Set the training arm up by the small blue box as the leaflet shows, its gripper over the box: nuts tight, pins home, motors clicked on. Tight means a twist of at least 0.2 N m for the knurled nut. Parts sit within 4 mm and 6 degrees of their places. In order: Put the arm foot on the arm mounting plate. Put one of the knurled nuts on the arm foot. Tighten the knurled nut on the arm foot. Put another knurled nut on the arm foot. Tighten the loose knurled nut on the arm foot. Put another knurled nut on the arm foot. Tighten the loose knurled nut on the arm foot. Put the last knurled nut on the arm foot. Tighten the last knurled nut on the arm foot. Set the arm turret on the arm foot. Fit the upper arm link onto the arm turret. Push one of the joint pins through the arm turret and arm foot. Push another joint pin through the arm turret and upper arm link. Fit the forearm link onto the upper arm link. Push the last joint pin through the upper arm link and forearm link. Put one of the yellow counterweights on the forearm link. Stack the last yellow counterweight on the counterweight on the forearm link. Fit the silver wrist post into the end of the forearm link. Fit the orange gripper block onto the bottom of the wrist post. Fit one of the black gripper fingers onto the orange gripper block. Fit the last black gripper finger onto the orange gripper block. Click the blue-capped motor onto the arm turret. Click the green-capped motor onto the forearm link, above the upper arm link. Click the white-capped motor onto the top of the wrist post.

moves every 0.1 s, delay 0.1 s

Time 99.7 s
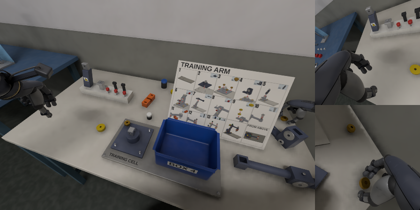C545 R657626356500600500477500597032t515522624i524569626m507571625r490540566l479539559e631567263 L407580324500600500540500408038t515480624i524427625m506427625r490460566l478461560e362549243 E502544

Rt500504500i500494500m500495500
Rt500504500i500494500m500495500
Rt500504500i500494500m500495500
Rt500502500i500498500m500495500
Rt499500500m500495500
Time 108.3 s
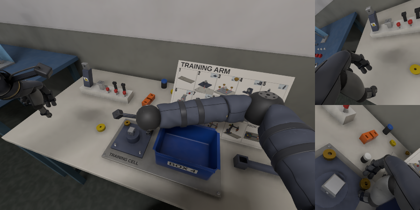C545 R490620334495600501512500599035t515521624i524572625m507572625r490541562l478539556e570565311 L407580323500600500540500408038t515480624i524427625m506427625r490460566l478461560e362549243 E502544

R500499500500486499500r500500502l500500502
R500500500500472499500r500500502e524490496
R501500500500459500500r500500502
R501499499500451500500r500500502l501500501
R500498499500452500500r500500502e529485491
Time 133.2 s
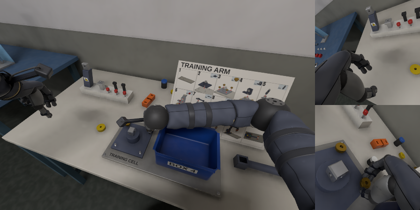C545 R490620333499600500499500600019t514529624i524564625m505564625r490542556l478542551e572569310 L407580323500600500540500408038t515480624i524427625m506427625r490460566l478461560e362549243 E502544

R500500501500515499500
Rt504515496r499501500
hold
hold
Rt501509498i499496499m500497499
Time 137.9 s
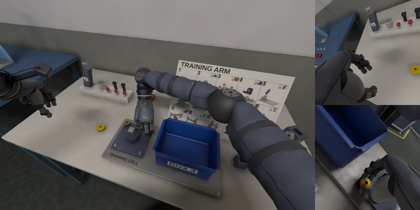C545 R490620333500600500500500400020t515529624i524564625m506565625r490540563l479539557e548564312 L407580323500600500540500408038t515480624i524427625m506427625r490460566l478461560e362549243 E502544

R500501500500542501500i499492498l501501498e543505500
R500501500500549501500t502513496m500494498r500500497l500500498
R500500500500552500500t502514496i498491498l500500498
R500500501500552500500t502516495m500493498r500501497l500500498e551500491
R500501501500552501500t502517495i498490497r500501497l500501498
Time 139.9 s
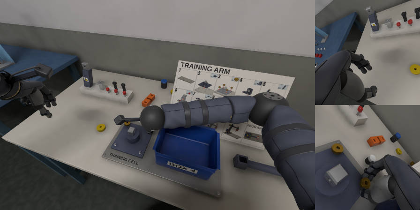C545 R490621333499600501506499600020t514529624i524563625m507564625r490544556l478542550e569566311 L407580324500600500540500408038t515480624i524427625m506427625r490460566l478461560e362549243 E502544

hold
hold
hold
Rt502509498i499496499m500497499
Rt501500500i500500501m500499500
Rt500499500i500502500m500502500
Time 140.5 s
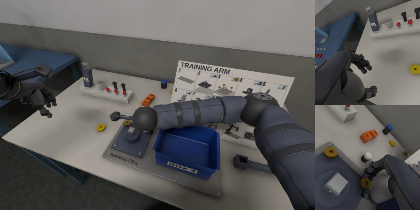C545 R490621333500600501512499599020t514528624i524563626m507564625r490544556l478542550e568566311 L407580324500600500540500408038t515480624i524427625m506427625r490460566l478461560e362549243 E502544

Rt500498500i500503500m500503500
Rt500497500i500504500m500504500
Rt500495500i500507500m500506500r500499502l500499501
Rt500495500r500496504l501498505
Rt500498499r500499505l500499504
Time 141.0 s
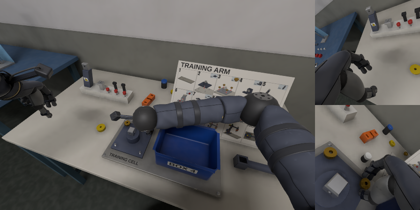C545 R490621333500600501512499599031t514523625i524569626m507570625r490543556l478541551e568566311 L407580323500600500540500408038t515480624i524427625m506427625r490460566l478461560e362549243 E502544

Rt501500500r500497505l501498506
Rr500500506
R500500500500493500500l501499504
R500500500499479500500i499500500
R501500500499465500500r500500502e533492494
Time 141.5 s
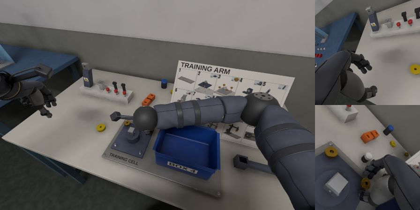C545 R490621333500600500503500600035t515522625i524572626m507572625r490540565l479539558e571565310 L407581323500600500540500408038t515480624i524427625m506427625r490460566l478461560e362549243 E502544

R501500499500454500500l500500501
R501499499500451501500e537488490
R500497500500453501500
R500494500500456501500e519479494
R500494500500460501500e510477497
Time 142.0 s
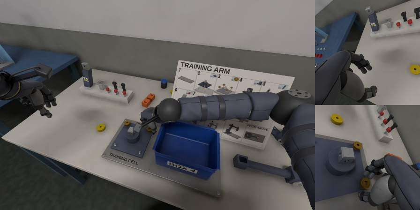C545 R490620333501600500428501569034t515522625i523572626m507572625r490540566l479539560e587557307 L407580323500600500540500408038t515480624i524427625m506427625r490460566l478461560e362549243 E502544

R501494501500464501500e504487499
R500495501499466501500e501501499 Le499501500
R500497501499466501500e497509501
R500499500500465500500
R500500500500463500500
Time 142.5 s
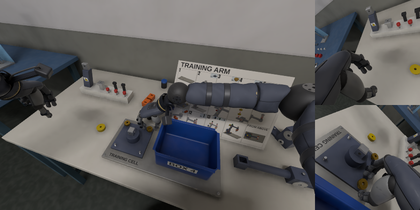C545 R490619334501600500400501509034t515522625i523572626m507572625r490540566l479539560e587558307 L407581323500600500540500408038t515480624i524427625m506427625r490460566l478461560e362549243 E502544

R500501499500458500500e478516507
R500500500500453500500
R499499500500449500500
R499500500500448500500e450503510
R500501500500447500500
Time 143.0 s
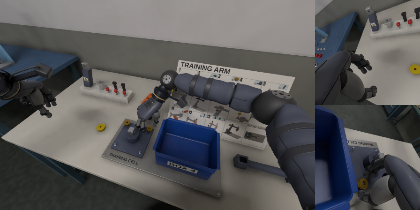C545 R490618333500600500428500431034t515522625i523572626m507572625r490540566l479539560e568564311 L407580323500600500540500408038t515480624i524427625m506427625r490460566l478461560e362549243 E502544

R500500500500448500500
R500505500500454499500e451496500
R500509500501463498500t500504500i500496500m500497500e461496498
R501507500501478499500t500505500i500494500m500495500
R501503500501492499500t500505500i500494500
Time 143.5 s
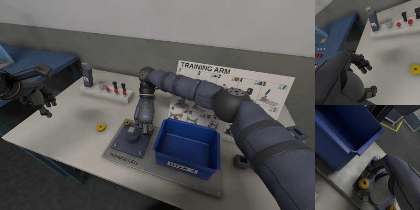C545 R490620333499600499502499400031t515524625i523570626m507570625r490540566l479539560e546563311 L407580323500600500540500408038t515480624i524427625m506427625r490460566l478461560e362549243 E502544

Rt500505500i500494500m500495500
Rt500505500i500494500m500495500
Rt499500500i500496500
Rt500504499i500497499m500499500
Rt501512497i499494498m499496498r500500498l500500498
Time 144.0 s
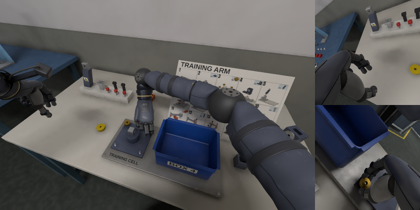C545 R490620333500600500505500400022t515527625i524564626m507565626r490540566l479539560e546563311 L407580324500600500540500408038t515480624i524427625m506427625r490460566l478461560e362549243 E502544

R500500501t502520494i499490497m499493497r500500497l501500497
Rt502521493i498489496m499492496
R500500500500501500500t502520493i498487496m500490496r500500497l501501497
R500500500500513500500r500500497
R500499500500527500500l500500498
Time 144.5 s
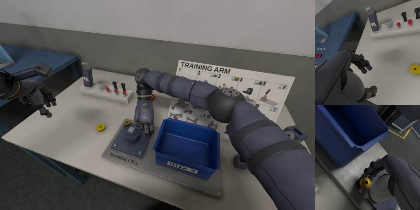C545 R490621333500600500497500400019t515530624i524563626m506564625r491540562l479540556e547564312 L407580324500600500540500408038t515480624i524427625m506427625r490460566l478461560e362549243 E502544

R500500500500540501500t502520494r500500497l500500498e541503501
R500500500500548501500
R500500500500552500500m499491497r500500497l500501498
R500500501500553500500e552500492
R500500501500552501500
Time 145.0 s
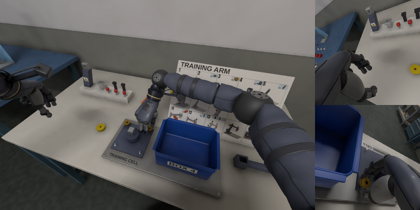C545 R490621333501600500421501439019t515529624i524563626m506563625r491540558l479540553e573565310 L407580324500600500540500408038t515480624i524427625m506427625r490460566l478461560e362549243 E502544

R500500501501550501500r499501498l500501498e541486490
R500499501501544501500e529474493
R500500501500538501500
R500500501500534500500r500502499
R500500501500532500500
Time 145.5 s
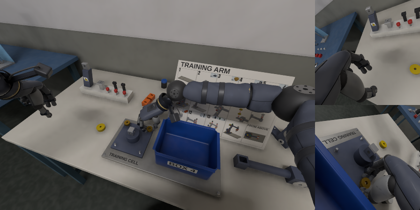C545 R490620333500600500400500508018t515529624i524563626m506563625r490541556l478541551e587553307 L407580324500600500540500408038t515480624i524427625m506427625r490460566l478461560e362549243 E502544

R500500500500531500500e502491499
R500500500500531500500e504514499
R500500500500534500500e502533499 Le501498500
R500500501500541500500e493536501
R500500501500548500500
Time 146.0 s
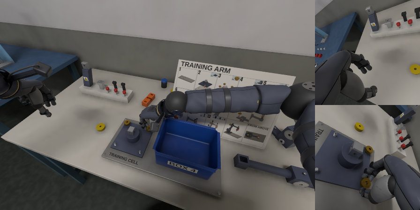C545 R490620333501600500423501564018t514529624i524563626m506564625r490543556l478541551e587561306 L407580324500600500540500408038t515480624i524427625m506427625r490460566l478461560e362549243 E502544

R500500501501552500500
R500500501501551500500
R500500501500545500500e462506509
R500500501500535500500e467499507
R500499501500519499500
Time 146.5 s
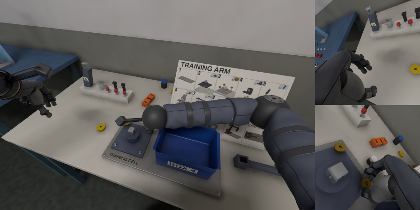C545 R490621333499600500502500600019t514529624i524562626m506563625r490543556l478541551e570567310 L407580323500600500540500408038t515480624i524427625m506427625r490460566l478461560e362549243 E502544

Rt505521493
hold
hold
Rt504515496i498492498m500494498
Rt501504499i499498499m500498499
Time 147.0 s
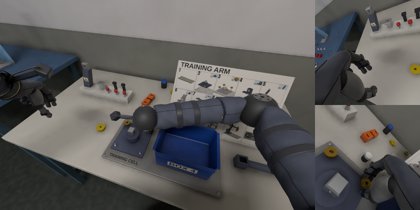C545 R490621333500600500512500599019t514528625i524562626m506563625r490543556l478541551e568567311 L407580323500600500540500408038t515480624i524427625m506427625r490460566l478461560e362549243 E502544

R501500500t500499500i500501500m500501500
R501500500t500498500i500502500m500502500
Rt500497500i500503500m500504500
Rt500497500i500505500m500505500
Rt501494500i500509500m500506500r500497503l501498503
Rt501497500i500507500r500498506l500498505
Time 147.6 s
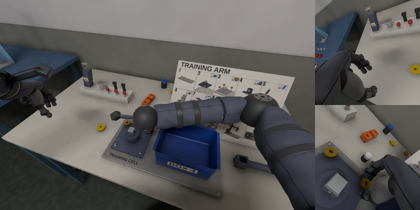C545 R490621333500600500512500599028t513524625i524567626m506568625r490542556l478541551e568567311 L407580323500600500540500408038t515480624i524427625m506427625r490460566l478461560e362549243 E502544

Ri500504500r500499505l500499504
Rr500500503l500499502
R500500500500498500500r500500502l500500502
R500500500500490500500t501500500i500499500r500500502
R500500500500480500500r500500502
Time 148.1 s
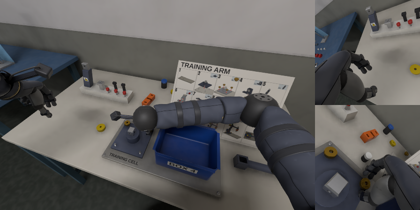C545 R490621333500600500505500600035t514521625i524572626m506571625r490540562l478539557e570566311 L407580323500600500540500408038t515480624i524427625m506427625r490460566l478461560e362549243 E502544

R500500499500472500500r500500502l501500502e525492496
R501499500500469500500r500500502
R501499500500471501500r500500502
R500500500500477501500r500500502l500500502
R500500500500488500500l500500501
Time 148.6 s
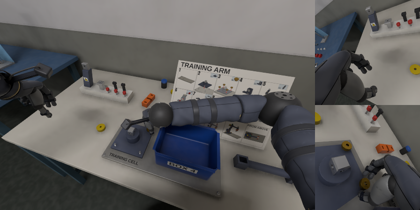C545 R490621333500600500456500590035t515521625i524571626m506571625r490540565l479539559e582563308 L407580323500600500540500408038t515480624i524427625m506427625r490460566l478461560e362549243 E502544

hold
hold
R500500500500500501500t500506500i500493500m500495500
hold
Rt500506500i500493500m500495500
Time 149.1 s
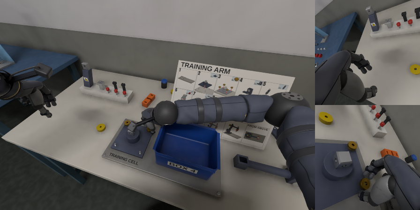C545 R490621333500600500453500588030t515524625i524568626m506569625r490540566l479539560e583563308 L407580323500600500540500408038t515480624i524427625m506427625r490460566l478461560e362549243 E502544

Rt500505500i500493500m500495500
Rt500500499i500493500m500495500
Ri500498499m500495500
Rm500495500
Rt501510498i498493498m500497499
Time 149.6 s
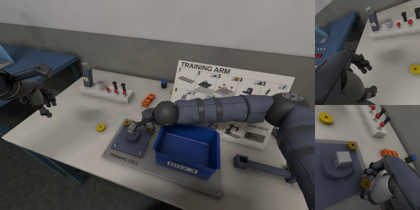C545 R490621334500600500453500588022t515525624i525562626m506562626r490540566l479539560e583564308 L407580323500600500540500408038t515480624i524427625m506427625r490460566l478461560e362549243 E502544

Rt502522494i498486496m500493496r500500497l500500498
Rt502527492i497484496m500490495l501500497
Ri497485495m500490495r500500497
Rr500500497l501501497
Rr500500497
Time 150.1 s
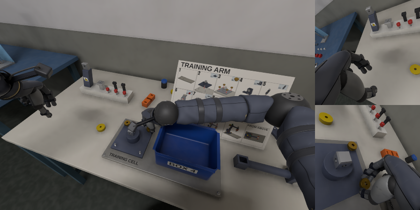C545 R490621333500600500453500588018t515528624i524561626m506562625r490540563l479539557e583564308 L407580323500600500540500408038t515480624i524427625m506427625r490460566l478461560e362549243 E502544

Rr500500497l500500498
Rr500500497l500500498
R501500500500503500500
R501500500500507500500t503525492r500501497l500501498
R500500500500509499500e492498503
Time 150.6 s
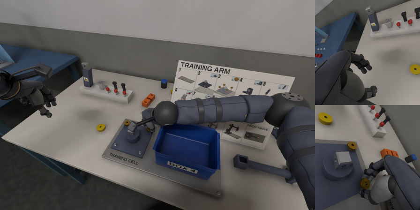C545 R490621333499600500456500590018t514528624i524561626m506562625r491540559l479540553e582564308 L407580323500600500540500408038t515480624i524427625m506427625r490460566l478461560e362549243 E502544

R500500500500510499500t504526491i497484494m499489495l500501498
R501500500500511500500i497485494r499501499
R501500500500511500500t506529489i497483494m499487494l500501499
R501500500500511500500t507532487i496482493m499486493r499501499
R501500500500511500500t508534486i496481492m500485492r500501499
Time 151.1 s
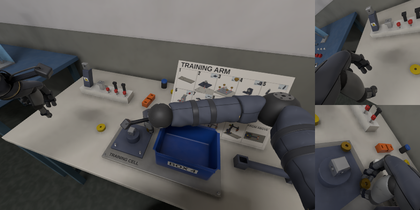C545 R490621333500600500476500597017t512528624i525560626m506562625r490542557l478542551e577565309 L407580323500600500540500408038t515480624i524427625m506427625r490460566l478461560e362549243 E502544

R501500500500511500500
R501500500500512499500r500501499
R501500500500512499500e489499503
R501500500500511500500
R501500500500511500500t511533486m498483492
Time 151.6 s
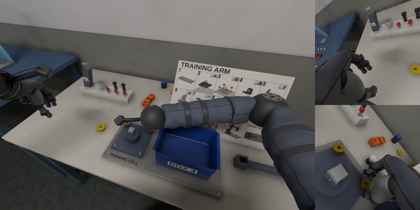C545 R490621333500600500497500600017t511528624i525559626m507563625r490543556l478542551e572565310 L407580323500600500540500408038t515480624i524427625m506427625r490460566l478461560e362549243 E502544

R501500500500511500500
R501500500500510500500
R501499500500507500500t513534486
R501499500500504500500
hold
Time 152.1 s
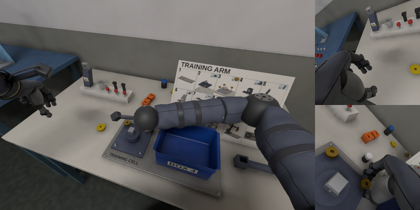C545 R490621333500600500511500599017t511528624i525559626m507563625r490543556l478542551e568567311 L407580323500600500540500408038t515480624i524427625m506427625r490460566l478461560e362549243 E502544

hold
Rt510525492i496487496m499488495
Rt503507499i499496499m500496499
Rt500499500i500501500m500501500
Rt500498500i500502500m500502500
R501500499t501497499i500503499m500503499
Rt501497499i500505499m500504499r500500501
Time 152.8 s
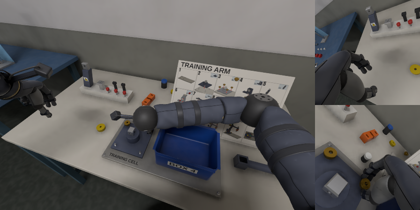C545 R490620333500600501512500599024t511525624i525563626m507566625r490543556l478542551e568567311 L407580323500600500540500408038t515480624i524427625m506427625r490460566l478461560e362549243 E502544

Rt503493500i500512499m500508500r500499502l500500503
Rt503496500i498511499m499506500r500498506l500499504
Rt503498501i498506500r500499504l501498506
Ri499500500r500497504l500499503
R500500500500498500500t501501500r500498503
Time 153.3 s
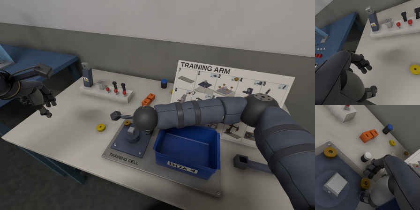C545 R490621333500600500512500599037t514521624i524573625m506572625r490540562l478540556e568567311 L407580323500600500540500408038t515480624i524427625m506427625r490460566l478461560e362549243 E502544

R500500500500490500500t501501500r500499503l500500502
R500500500500480500500r500500502
R500500500500472500500r500500502e524491496
R500499500500468500500r500500502
R500499500500471500500r500501501l501499501
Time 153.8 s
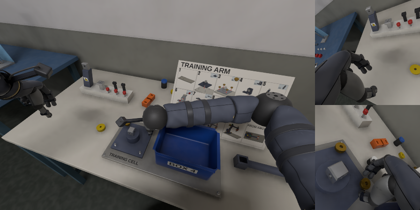C545 R490621333500600500473500596035t515522624i524572625m506572625r490539565l478540558e577564309 L407580324500600500540500408038t515480624i524427625m506427625r490460566l478461560e362549243 E502544

R501500500500478500500r500501501
R501500500500488500500
R500500500500496501500
hold
Rt500505500i500496500m500496500
